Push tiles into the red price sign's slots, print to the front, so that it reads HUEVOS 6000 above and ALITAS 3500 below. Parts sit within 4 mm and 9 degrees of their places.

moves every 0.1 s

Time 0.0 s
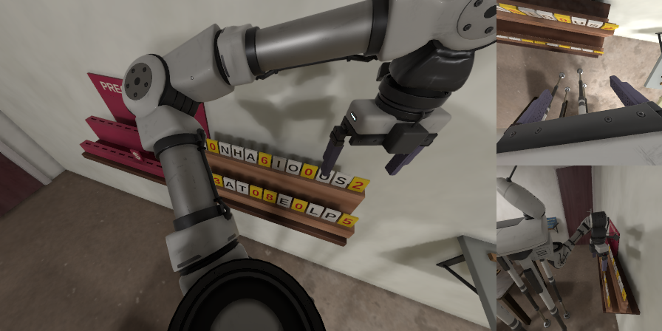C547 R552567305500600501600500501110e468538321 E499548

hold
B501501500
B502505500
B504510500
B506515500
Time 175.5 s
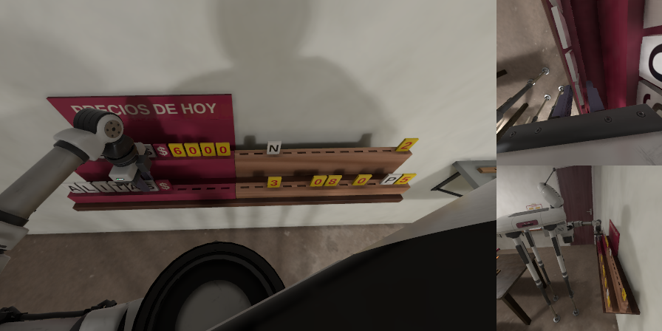C551 R424624328500600500498500600026e404573239 E477552

R509475500
R519473501
R533480501
R544490501
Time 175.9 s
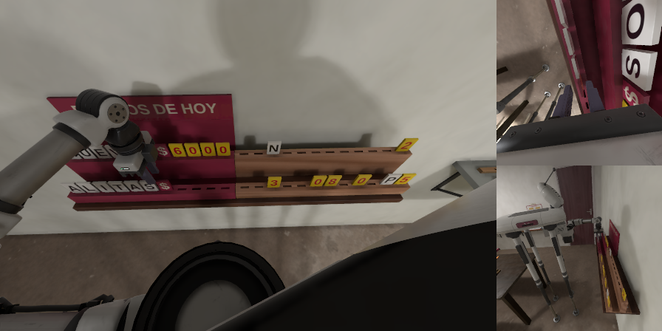C551 R435615328500600500498500600026e404567242 E477552

R551497502
R554499502
R555500502
R556500502
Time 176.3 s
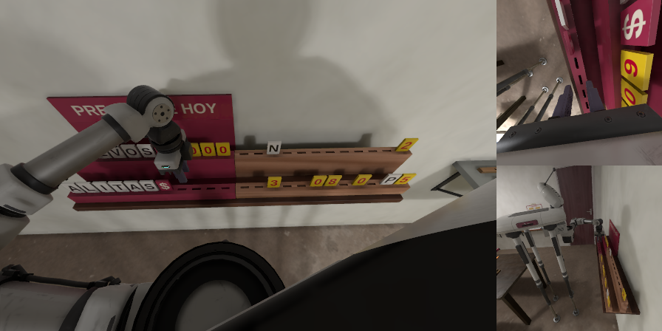C551 R458614328500600500498500600026e405563253 E477552

R555500502
R555500502
R555500502
R555500502
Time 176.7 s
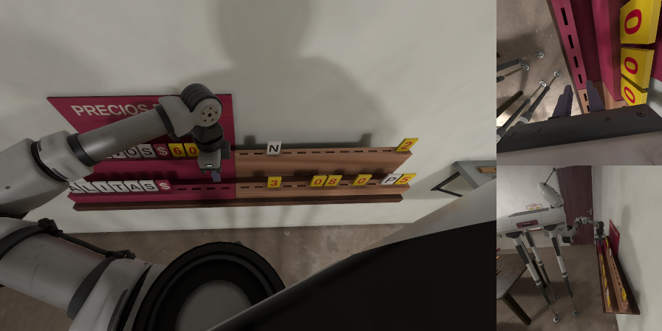C551 R482614329500600500498500600026e409559271 E477552

R555500502
R555500502e526492552
R555500502e529493551
R554502502
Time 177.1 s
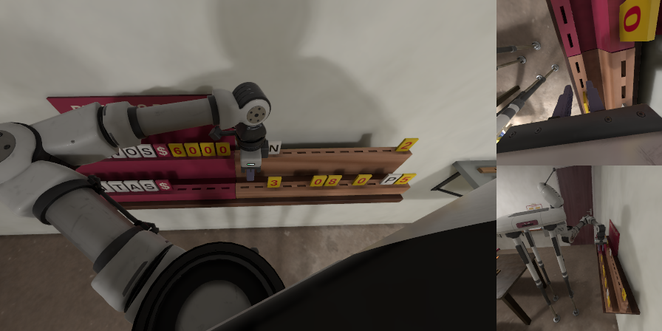C551 R506614329500600500498500600026e420554293 E477552

R548507501500500500500
R539513501
R525520501
R514524501
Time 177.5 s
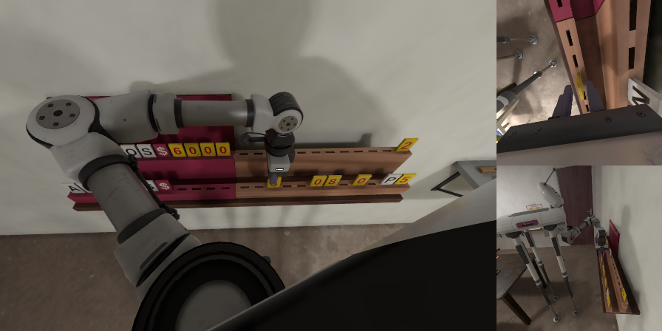C551 R521621330500600500498500600026e432553309 E477552

R505522500
R502516500
R500508500
hold
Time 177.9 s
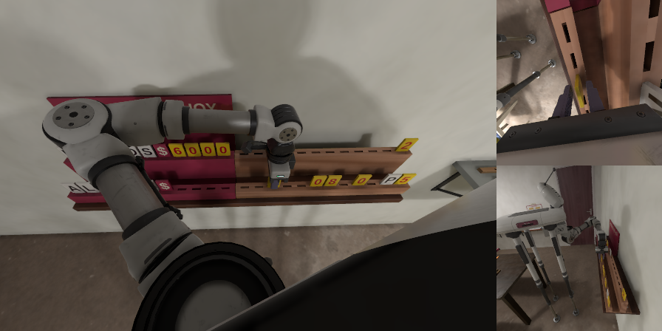C551 R522627330500600500498500600026e433557311 E477552

hold
R500500500500500500474
hold
hold
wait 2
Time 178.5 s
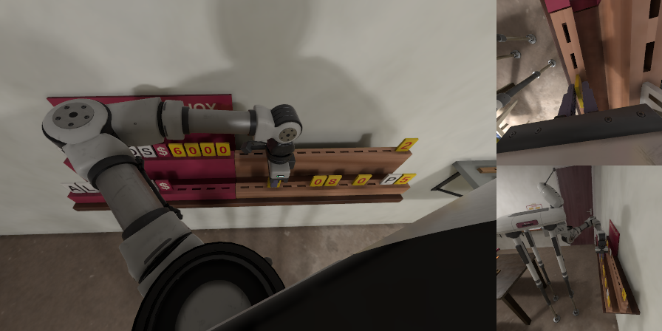C551 R522627330500600500498500600007e433557311 E477552

hold
hold
R500496500
R500488500
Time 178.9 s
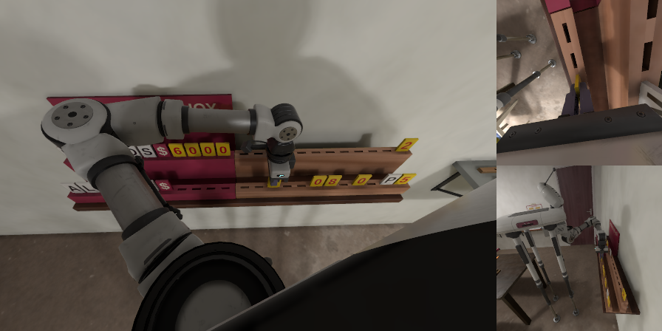C551 R522626330500600500498500600005e433556311 E477552

R499478500
R498470500
R491466500
R481465500
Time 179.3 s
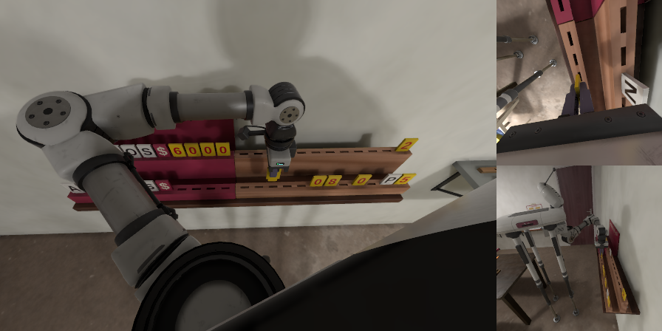C551 R519613330500600501498499600005e432551307 E477552

R468471499
R457479498
R450487498
R448493498
